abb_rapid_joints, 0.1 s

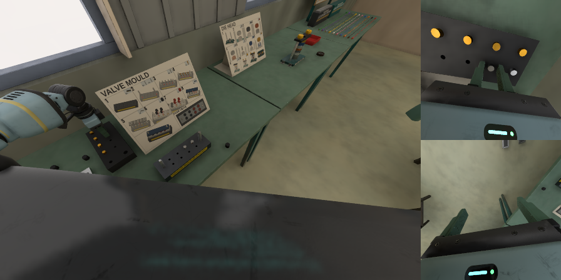R joints 140 75 -92 114 -67 114 -135, 344 -392 402, 0 0 -100, 0 100 0, 110. L joints 73 66 -69 72 80 -79 -35, 474 547 52, -1 0 -100, 64 77 0, 28. Torso joints 484. Base. Head 6 55. Camera 128 8 575, 56 6 -82, 11 -99 0
T_ROB_R: MoveAbsJ [140.0,74.6,-91.6,114.3,-67.3,114.5,-135.4], vmax, fine, tool0;
T_ROB_R: g_MoveTo 110.0;
T_ROB_L: MoveAbsJ [73.2,65.8,-68.8,72.4,80.3,-78.6,-34.7], vmax, fine, tool0;
T_ROB_L: g_MoveTo 27.7;
Set_torso [483.9];
Set_base [0.0,0.0,0.0];
Set_head [6.4,55.5];

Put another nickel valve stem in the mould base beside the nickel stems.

T_ROB_L: g_MoveTo 0.0;
